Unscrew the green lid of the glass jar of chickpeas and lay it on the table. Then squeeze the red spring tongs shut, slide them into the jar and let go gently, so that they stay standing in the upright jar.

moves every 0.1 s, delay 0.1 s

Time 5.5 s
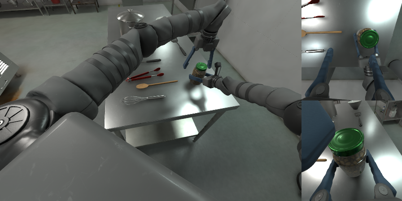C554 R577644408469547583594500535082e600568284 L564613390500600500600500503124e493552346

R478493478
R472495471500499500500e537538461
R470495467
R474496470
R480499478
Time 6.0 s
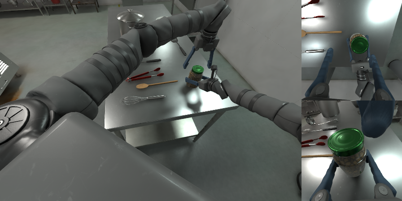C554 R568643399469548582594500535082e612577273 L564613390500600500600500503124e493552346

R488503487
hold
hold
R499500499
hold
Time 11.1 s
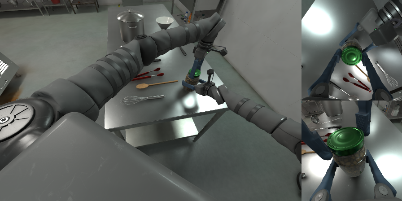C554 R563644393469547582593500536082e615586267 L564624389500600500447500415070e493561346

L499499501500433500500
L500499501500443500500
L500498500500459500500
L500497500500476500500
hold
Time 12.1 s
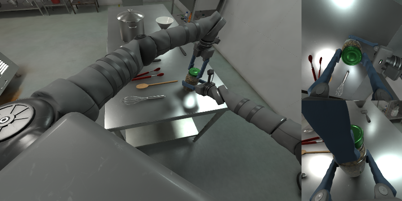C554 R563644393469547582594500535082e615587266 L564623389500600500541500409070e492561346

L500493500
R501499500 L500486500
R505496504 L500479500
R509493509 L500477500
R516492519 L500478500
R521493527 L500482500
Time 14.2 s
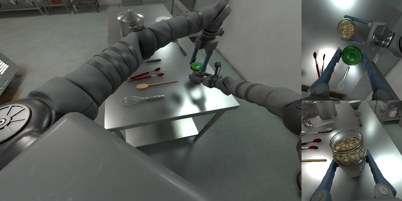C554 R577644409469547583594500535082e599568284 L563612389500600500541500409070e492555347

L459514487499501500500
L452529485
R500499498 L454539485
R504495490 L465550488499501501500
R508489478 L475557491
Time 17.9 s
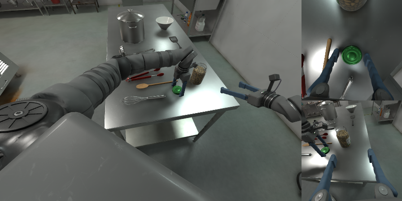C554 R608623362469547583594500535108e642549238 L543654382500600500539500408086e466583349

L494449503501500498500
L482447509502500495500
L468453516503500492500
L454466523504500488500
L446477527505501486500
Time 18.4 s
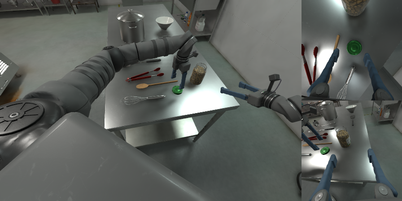C554 R608623362469547583594500535108e642548238 L540638383503600502539501408086e457574353

L442485529506501485500
L440490529506501485500
L440494530506500484500
L440497530506500484500
L440499530506500484500
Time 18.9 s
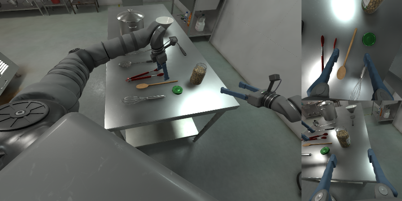C554 R608623361469547583594500535108e642549238 L515629395525596511539500408086e426576349

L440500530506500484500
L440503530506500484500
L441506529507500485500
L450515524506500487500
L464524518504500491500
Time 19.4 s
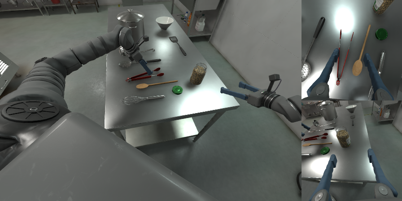C554 R608623362469547583594500535108e642549238 L491630407546587518538499408086e401578337

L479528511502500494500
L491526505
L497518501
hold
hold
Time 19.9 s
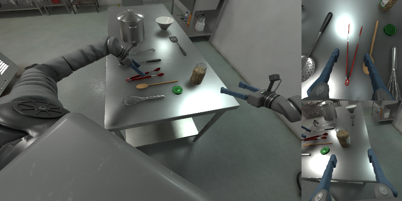C554 R608623362469547583594500535108e642549238 L481638411553582521538499407086e395581331

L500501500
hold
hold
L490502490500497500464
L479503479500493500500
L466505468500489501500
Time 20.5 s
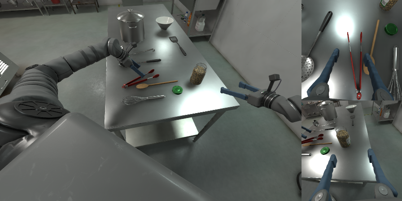C554 R608623362469547583594500535108e642549238 L481640411553582522539500408086e395581331

L461505462500487500500
L464504464500489500500
L471504470500491500500
L482502481
hold
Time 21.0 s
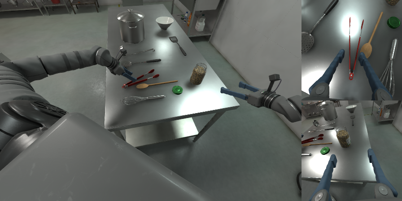C554 R608623362469547583594500535108e642548238 L467642398549582531553501415050e379567320

hold
hold
hold
L500507500
L500515500
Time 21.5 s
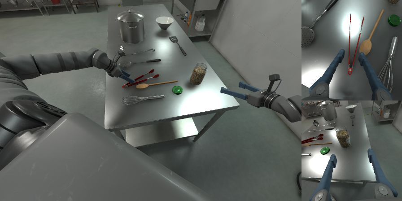C554 R608623362469547583594500535108e642549238 L465642395548582531554500416050e377564318

L500522499
L499524499500499500500
L499521499
L500516500
L500510500
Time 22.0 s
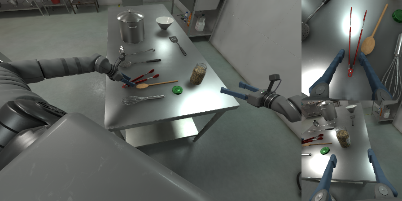C554 R608623362469547583594500535108e642549238 L465650395548582531555500416050e378568318

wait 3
L500500500500500500460
L500500500500500500460
L500500500500500500460
hold
hold
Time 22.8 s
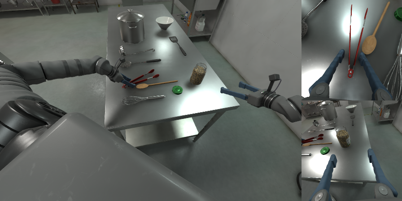C554 R608623362469547583594500535108e642549238 L465652395548582532555500416050e379569318

L500500500500500500463
hold
hold
hold
hold
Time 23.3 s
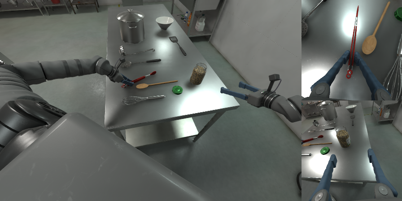C554 R608623362469547583594500535108e642549238 L465652395548582532555500416013e379569318

L500498500
L500488500
L501475500500501500500
L505457500499503501500
L512444501498506503500
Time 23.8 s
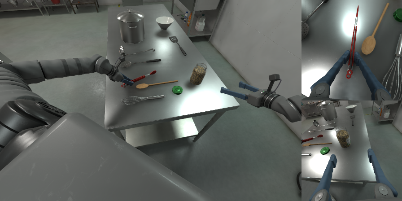C554 R608623362469547583594500535108e642549238 L465651395547582531555500416013e378568318

L522437502496512506500
L531437502495517510500
L538440502494521512500
L543442503495522514500
L545443503495523515500
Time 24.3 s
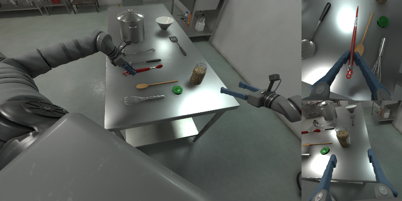C554 R608623362469547583594500535108e642549238 L473626395543588519540500408013e384570325

L547443504496524516500
L548444504497525517500
L549444504499526518500
L550446504501527518500
L550447505502527519500
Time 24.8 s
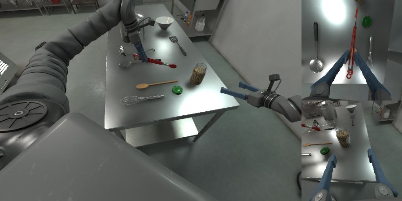C554 R608623362469547583594500535108e642549238 L492604397525597501507499400013e412565347

L551450506504528519500
L553452507505528519500e585431510
L555454507508530519500e586431499
L557457508510531520500
L559460509512532520500
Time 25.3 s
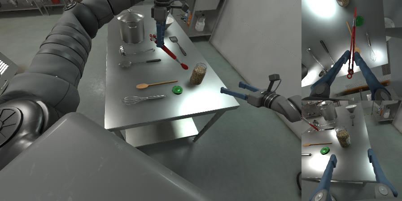C554 R608623362469547583594500535108e642548238 L513584400498600500467499406013e447539356

L562465510514533519500
L564470511516534518500
L566476511518535517500
L567482511520536515500e561490470
L568488511521536513500
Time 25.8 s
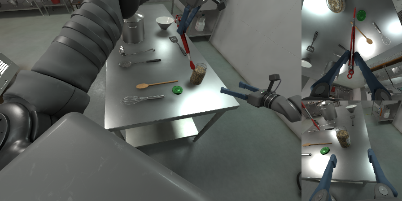C554 R608623362469547583594500535108e642549238 L538570404475594525428499430013e483523346

L568490511522536511500
L568492511522535508500e526503485
L563494510521532506500e516503491
L556495508519528503500e508503496
L544497506515523502500e503502499
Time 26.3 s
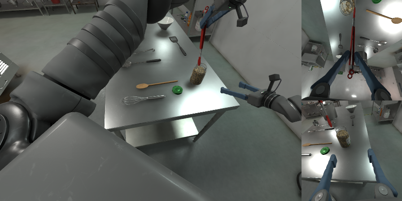C554 R608623362469547583594500535108e642548238 L564565409482576562404499472013e500522337

L533499504510517501500
L520500502506511500500
hold
hold
hold
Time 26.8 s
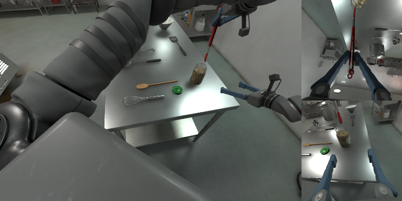C554 R608623362469547583594500535108e642549238 L577563411496566575400500495013e501523336

hold
L496504497e495495502
L492508495
L492519495
L495531496
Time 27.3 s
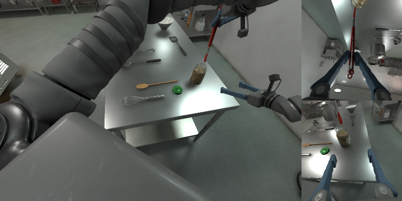C554 R608623362469547583594500535108e642549238 L576564411496565576400500495013e499522337

L498540499
L500543499
L500542500e502516504
L500542500e503515503
L500542500
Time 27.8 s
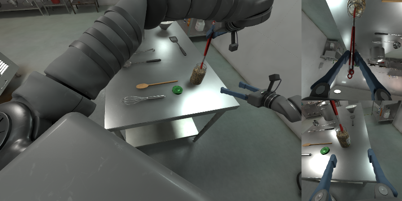C554 R608623362469547583594500535108e642549238 L575579410496565576400500495013e497528340

L500542499
L500539499
L500534499
L500526500
L500519500
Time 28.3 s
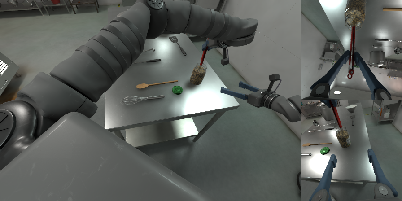C554 R608623362469547583594500535108e642549238 L575594410496565576400500495013e498535341

L500511500
L500506500
hold
hold
hold
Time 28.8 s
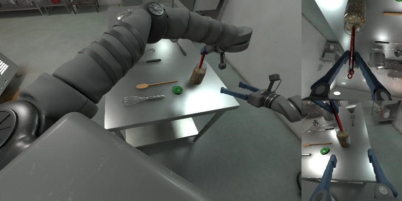C554 R608623362469547583594500535108e642549238 L575600410497566575400500495013e499538342

hold
hold
hold
L500500500500500500517
hold
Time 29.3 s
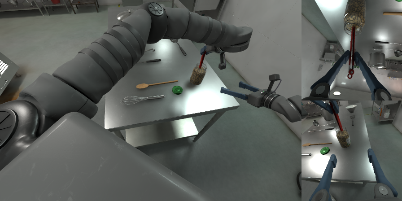C554 R608623362469547583594500535108e642549238 L575600410497566575400500495013e499538342

hold
hold
hold
hold
hold
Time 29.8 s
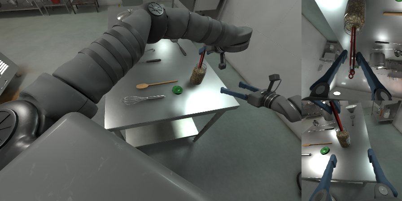C554 R608623362469547583594500535108e642549238 L575600410497566575400500495030e499538342

hold
hold
hold
hold
L500500500500500500540
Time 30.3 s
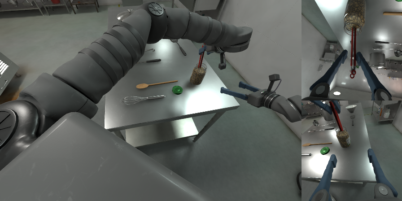C554 R608623362469547583594500535108e642549238 L575600410497566575400500495030e499538342

L500500500500500500540
L500500500500500500540
L500500500500500500540
L500500500500500500540
L500500500500500500540
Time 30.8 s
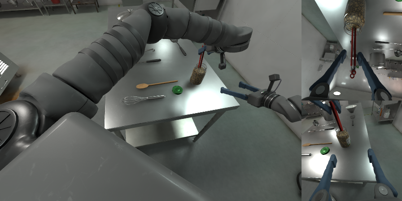C554 R608623362469547583594500535108e642549238 L575600410497566575400500495048e499538342

L500500500500500500524
hold
L500499499
L500494493
L500487484
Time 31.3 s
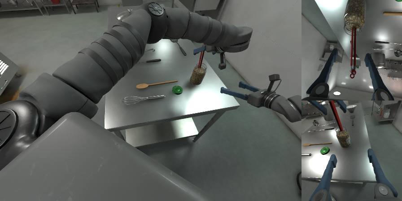C554 R608623362469547583594500535108e642549238 L575600410497566575400500495095e499538342

L501476472
L501468463
L501462457
L501462456
L501467462
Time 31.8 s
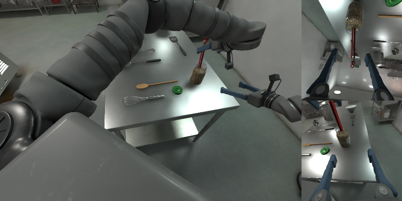C554 R608623362469547583594500535108e642548238 L576591399497565576400501495095e497529341

L501474470
L500484481
hold
L500497497
hold
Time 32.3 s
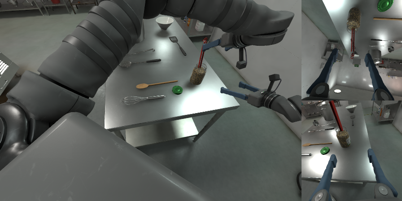C554 R608623362469547583594500535108e642548238 L576581387497565576400501495095e497520338

hold
hold
hold
hold
hold
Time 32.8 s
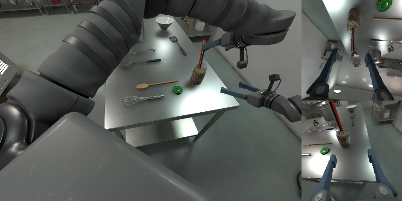C554 R608623362469547583594500535108e642549238 L576581387497566575400500495095e497520337

hold
hold
hold
hold
hold
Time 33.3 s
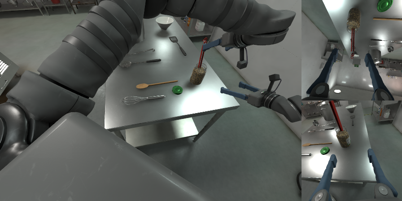C554 R608623362469547583594500535108e642549238 L576581387497566575400500495095e497520337

hold
hold
hold
hold
hold
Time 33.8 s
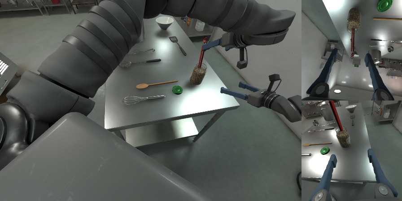C554 R608623362469547583594500535108e642549238 L576581387497566575400500495095e497520337

hold
hold
hold
hold
hold
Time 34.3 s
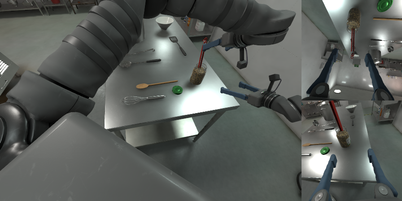C554 R608623362469547583594500535108e642549238 L576581387497566575400500495095e497520337

done
